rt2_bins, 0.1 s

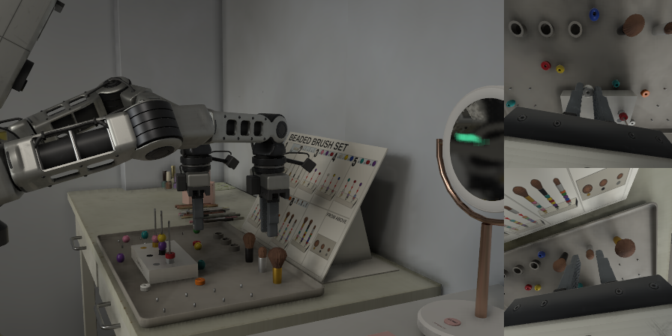R 591 -93 847, 0 0 -100, 2 -100 0, 29. L 467 31 837, 1 0 -100, -12 -99 0, 19. Base. Camera 227 -1116 1147, 30 94 -16, 95 -30 0

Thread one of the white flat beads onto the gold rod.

0 128 128 128 128 128 128 188 115 132 138 128 127 136 227 128 128 128
